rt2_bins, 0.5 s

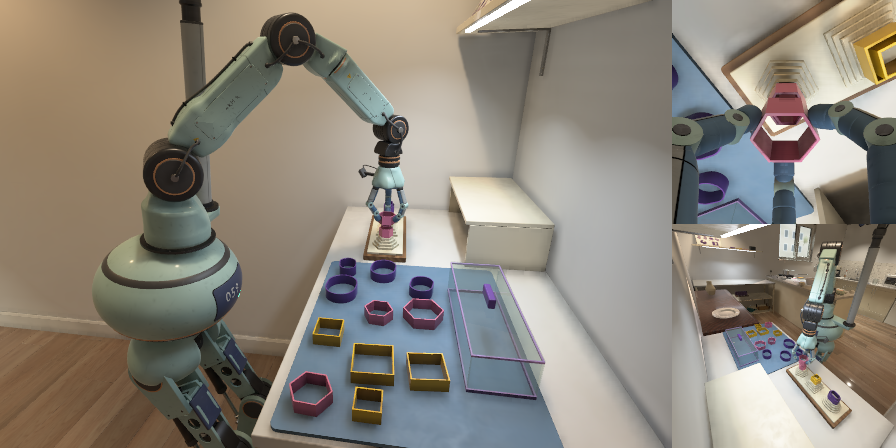R 442 304 122, -1 -1 -100, 87 49 -1, 41, tips 0 -28 146, 25 15 146, -25 15 146. Base. Camera 476 -740 525, -16 91 -38, 99 17 -2

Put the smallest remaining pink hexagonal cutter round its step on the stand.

0 127 130 119 128 128 128 209 128 128 128 128 128 128 128 128 128 128 128 128
